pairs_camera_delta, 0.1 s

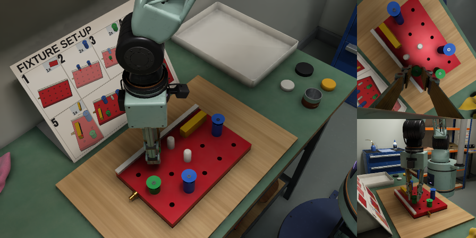R -63 78 889, 1 63 78, 2 78 -63, 33. Camera 823, -1 -63 -77

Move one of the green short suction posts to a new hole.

position x=+7 y=-21 z=-25 rotation rx=-0.2 ry=+0.0 rz=+0.0 grip=-33
